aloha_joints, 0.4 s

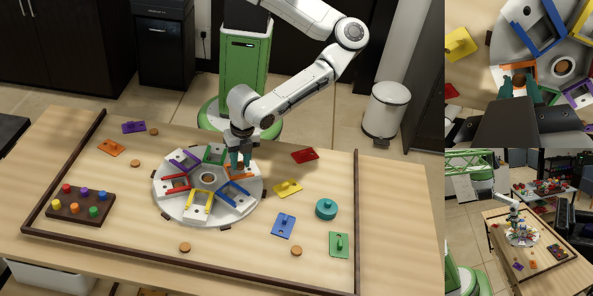R joints -85 71 121 119 -58 -75 -74, 596 102 77, 0 0 -100, 50 -86 0, 29. Torso joints 504. Base. Camera 1524 223 986, -73 -14 -67, -21 98 3
[-1.479, 1.247, 2.106, 2.080, -1.004, -1.301, -1.297, 0.30, 0.504, 0.000, 0.000, 0.000]

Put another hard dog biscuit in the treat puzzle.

[-1.454, 1.230, 2.100, 2.068, -0.997, -1.312, -1.308, 0.25, 0.504, 0.000, 0.000, 0.000]
